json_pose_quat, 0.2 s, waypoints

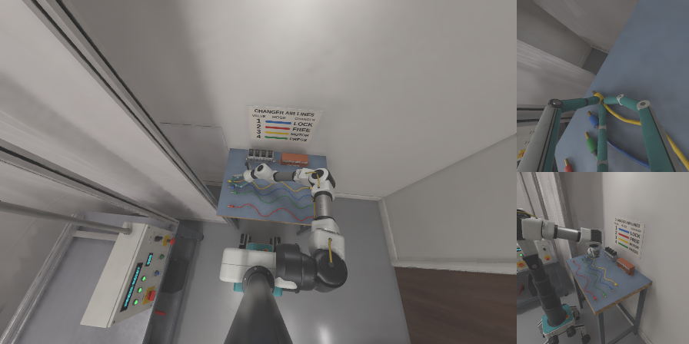R 512 229 16, 0 74 -67, 0 -67 -74, 8, tips 0 -14 199, 9 4 200, -8 4 200. Base. Camera 40 1 1148, 44 4 -90, 9 -100 0
{"arm": {"position": [0.512, 0.229, 0.016], "rotation": [0.405, -0.914, -0.001, -0.001], "gripper": 0.008, "thumb": [0.000, -0.014, 0.199], "index": [0.009, 0.004, 0.200], "middle": [-0.008, 0.004, 0.200]}, "base": [0.000, 0.000, 0.000]}

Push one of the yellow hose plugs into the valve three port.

{"arm": {"position": [0.512, 0.229, 0.019], "gripper": 0.000, "index": [-0.001, 0.002, 0.197], "middle": [0.000, 0.003, 0.197]}}
